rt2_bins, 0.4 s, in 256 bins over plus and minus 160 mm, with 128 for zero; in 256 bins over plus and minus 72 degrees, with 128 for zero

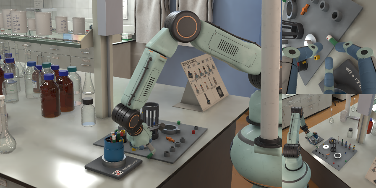R 379 197 870, 10 -71 -70, -5 70 -71, 28, tips 0 -22 147, 19 11 147, -19 11 146. Base. Camera -303 1311 1446, 52 -81 -27, -84 -54 1

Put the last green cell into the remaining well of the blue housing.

0 128 129 120 126 131 131 204 128 128 128 128 128 128 128 128 128 128 128 128
